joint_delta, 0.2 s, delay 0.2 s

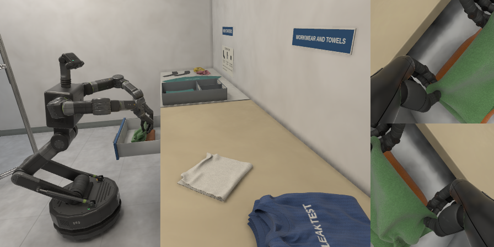R joints 109 31 -110 94 81 -53 50, 555 -78 769, -25 0 -97, 91 34 -23, 6, tips 14 33 124, 22 54 126, 4 54 126, -13 48 122, -27 49 110. L joints 105 35 -104 95 78 -57 47, 554 98 768, -25 0 -97, -91 34 23, 7, tips 17 -38 123, 21 -60 125, 4 -58 125, -13 -54 122, -27 -56 109. Torso joints 165. Base. Camera 682 -1712 1458, 9 92 -37, 99 -12 -6

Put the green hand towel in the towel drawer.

R471502479516358550582494t503518494i499489496m501494497r500500500l500500500 L478501469514372564570493t500487495i499509497m500504498r500500500l500500500
